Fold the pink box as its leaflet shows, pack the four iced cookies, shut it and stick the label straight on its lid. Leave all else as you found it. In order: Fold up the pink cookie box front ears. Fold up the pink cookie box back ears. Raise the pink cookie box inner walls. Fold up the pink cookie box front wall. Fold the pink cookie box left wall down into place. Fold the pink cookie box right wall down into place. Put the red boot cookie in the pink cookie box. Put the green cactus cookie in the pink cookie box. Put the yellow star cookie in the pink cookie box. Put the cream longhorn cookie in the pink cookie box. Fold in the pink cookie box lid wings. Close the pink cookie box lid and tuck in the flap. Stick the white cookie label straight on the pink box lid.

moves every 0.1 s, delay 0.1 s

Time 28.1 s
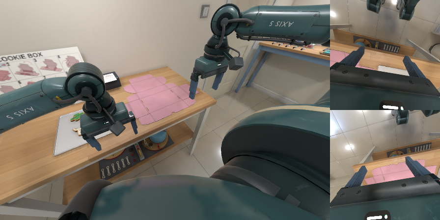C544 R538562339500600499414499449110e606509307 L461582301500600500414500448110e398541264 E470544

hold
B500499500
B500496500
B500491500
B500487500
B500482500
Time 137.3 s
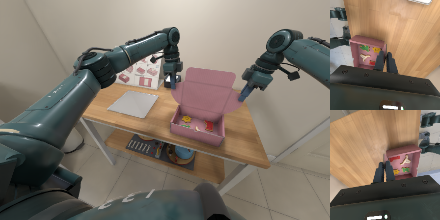C540 R581569351487599505465500406004e606533277 L512568378513599495535500594005e452529330 E519540

hold
hold
hold
R499500499500505500500e503498496 L500500499499496500500
R498501497500512500500e506497494 L499500496499488500500
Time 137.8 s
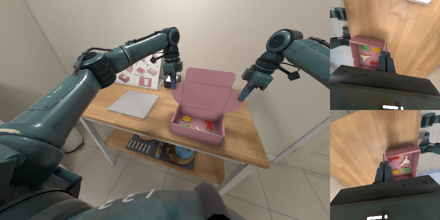C540 R581569351487599505464500407002e606533277 L512568378513599496535500594002e452529330 E519540

R497501495501517500500 L499500493500482500500
R496501494501520500500 L499500492500480500500
R496501495500520500500 L499500493499481500500
R495501496500520500500 L500500493499481500500
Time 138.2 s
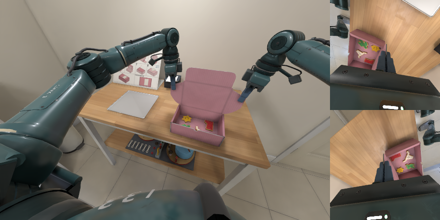C540 R580569348488599508442500418002e609533274 L511568376514599499511499599002e448529330 E519540

R495501496500520500500 L500500493499480500500
R494501496500521500500 L501500493500479500500
R494501496500520500500 L501500493500480500500e493496499
R495501496500520500500 L502500493499480500500e494494498
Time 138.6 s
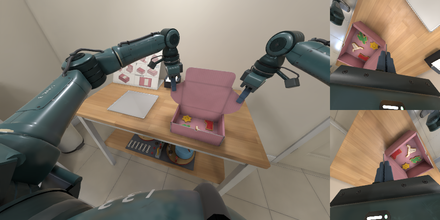C540 R578569346491599511422500438002e611533273 L512568373513599503483499599002e444529330 E519540

R494501497500520500500 L502500493499480500500e496496499
R494501498500520500500 L502500494499480500500
R494501498500520500500 L503500494500480500500
R494501498501520500500 L503500494500480500500
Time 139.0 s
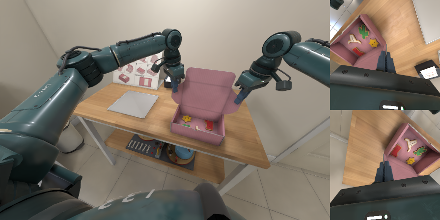C540 R575569345495599513408500462002e611533272 L513568370512599506456500590002e442528329 E519540

R494501498500520500500 L503500494500480500500
R494501499500521500500 L504500495499479500500
R494501500500521500500e497496502 L504500495499479500500
R494501500500520500500 L504500496499480500500
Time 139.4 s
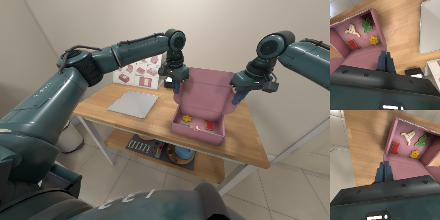C540 R572569344499599514400500493002e610533273 L515568367510599510430500572002e443527329 E519540

R495501501500521500500 L504500496500480500500
R495501501500521500500 L505500496500479500500e507494500
R495501501500521500500 L505500497500479500500e508494500
R495501501500521500500 L505500498499479500500e509495500
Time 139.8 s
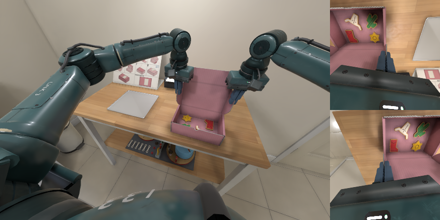C540 R569569344502599514401500517002e609532275 L517568365507599512415500553002e445526329 E519540

R495500502500521500500 L505500498499479500500
R496500502500521500500 L504500498499479500500
R496503499504517498500 L502502496503483499500
R497506493511510496500 L497506492510490496500
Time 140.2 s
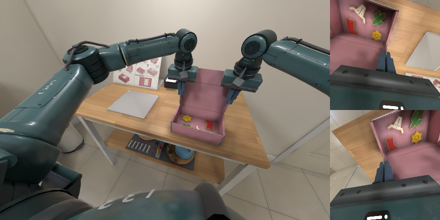C540 R566569345506599513410500543002e606531277 L520568364504599514404500528002e448525329 E519540

R497509487516504494500 L493509488516496494500
R497511485518502493500 L491510487517498493500
R498512486518502493500 L492511488518499493500
R499513488518502492500 L492512489518499493500
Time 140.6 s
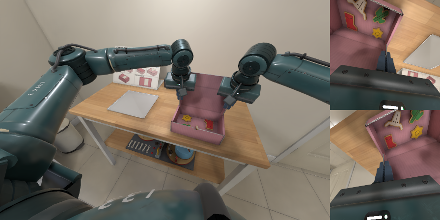C540 R564572340514593535412496547002e611533272 L518572359512592536403503524002e439526329 E519540

R500514488518502492500 L493513490518499492500
R500515488518501492500e509507492 L493514490517498492500e483506497
R500515489518502492500e506509494 L494514491517498492500
R500516491518502492500e503511497 L494515492517499492500e493505498
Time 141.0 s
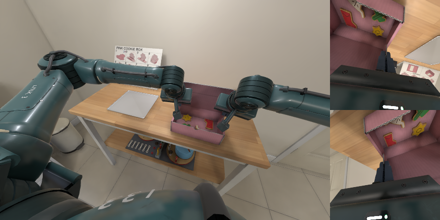C540 R562577335523578558411493545002e616536268 L516577354520578559403506525002e431528328 E519540

R501517492518502492500 L494516493517499492500e494518500
R502517493518502492500 L495516494517499492500
R502517494518502492500 L495516495517499491500
R502519495519502492500 L496517495518499491500
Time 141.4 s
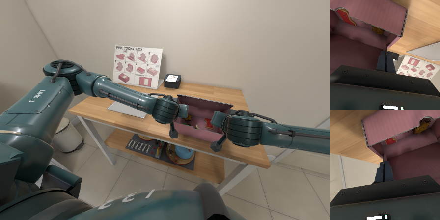C540 R561584332530555578410490542002e616543267 L515584351528555579404509527002e430536328 E519540

R503515496515502494500 L496514496514500493500
R504508498 L497507498506500496500
hold
hold
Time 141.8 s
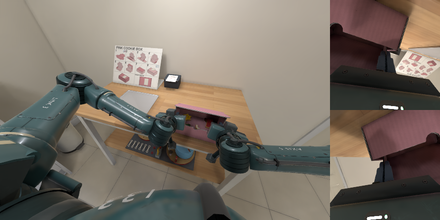C540 R560588331532543585409489540002e615548268 L515587350530543585405510528002e431542328 E519540

R504501501501503500518 L498500500500500498518
hold
hold
hold
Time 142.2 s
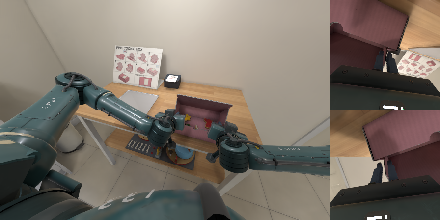C540 R561588331534542584410488542020e615548268 L514587350530542586405511528015e430542328 E519540

R499498497500500500500 L499498498499500500500
R492488485498498499500e498493502 L493491486498501500500
R485478473496495497500e499486503 L486484477496502499500
R485474479494491494500e502479501 L484485486492504498500
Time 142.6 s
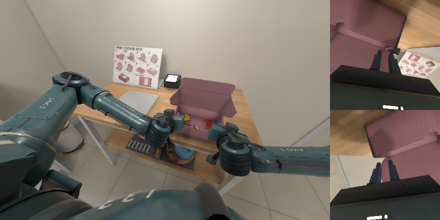C540 R559585327533543584409490541020e615548268 L512585346531544584405512529020e429542328 E519540

R488476493492487491500e504476498 L486491502488506497500
R491476502491485490500e506472494 L488494512486507496500e473491489
R491477503490485491500e506472492 L489495513487507496500
R492477504490485491500 L489493514487508496500
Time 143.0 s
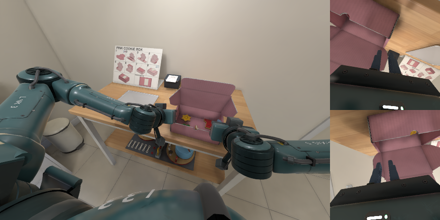C540 R554575323523549584403505523020e616539268 L506582346539555574408521533020e415537323 E519540

R491477505490485491500 L488494515486508496500
R491477503491485491500 L489495514486507496500
R490476503491485491500 L491495516487507496500
R490477504490485491500 L494496518487507496500
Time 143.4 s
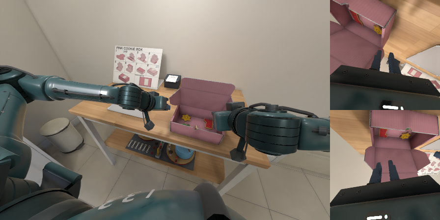C540 R551566325512558581402520500020e618528264 L502579352550565557414534537020e401533314 E519540

R489476505490485491500 L497499521487507496500
R487476507491484491500e493477499 L503502527487507496500
R485476508491484491500 L508506532486507496500
R483475510490484490500 L513508538486507496500
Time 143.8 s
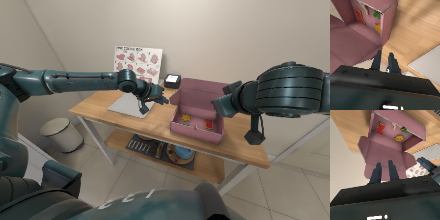C540 R546556327503568574408531475020e616519263 L501579363559571539420546538020e399532312 E519540

R483475510490485490500 L516510541487507496500
R482474510491485490500 L517510542487507496500
R483476510491485491500 L517511540487507496500
R483478511491485491500 L519511535487507496500
